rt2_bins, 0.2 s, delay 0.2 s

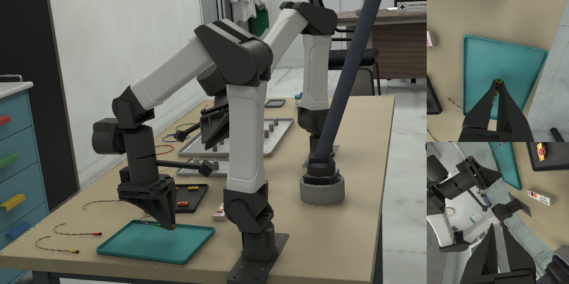R 248 60 943, -28 93 -25, -23 -32 -92, 15. L 247 284 845, -2 -1 -100, 7 100 -1, 11. Camera -271 1294 1333, 36 -89 -28, -93 -35 -9

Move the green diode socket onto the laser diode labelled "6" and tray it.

0 128 128 128 128 128 128 205 128 128 127 128 128 128 252
